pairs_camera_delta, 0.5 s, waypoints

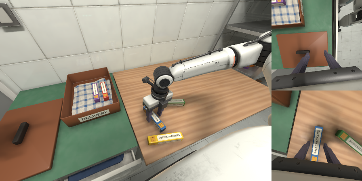R 97 138 537, 1 72 69, 87 -35 36, 61. L -463 150 299, 0 72 70, 43 63 -65, 66. Base. Head -25 44. Camera 497, 0 -72 -70

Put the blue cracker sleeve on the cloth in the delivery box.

R: position x=+0 y=+3 z=+3 rotation rx=+0.1 ry=+0.0 rz=+0.0 grip=-31 | L: position x=+0 y=+0 z=+0 | base forward=+0 left=+0 turn_left=+0.0
